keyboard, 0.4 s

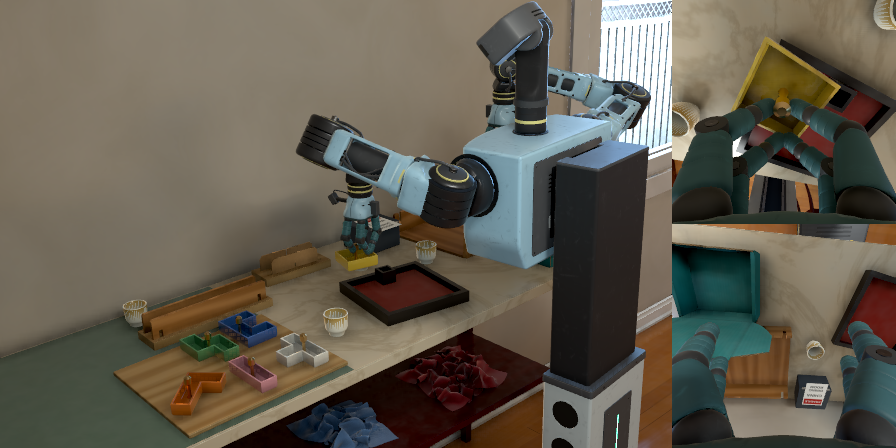R 387 572 2001, 0 100 0, -72 0 -69, 112, tips 19 -66 131, 19 66 131, -19 66 131, -19 -66 131. L 21 739 1853, -1 100 0, 60 0 80, 8, tips 19 11 130, 19 -14 130, -19 -5 130, -19 5 130. Base. Camera 872, -2 34 94, 100 6 0

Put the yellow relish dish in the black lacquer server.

R> d1 w1 L> d16 f31 w6 q3 x8
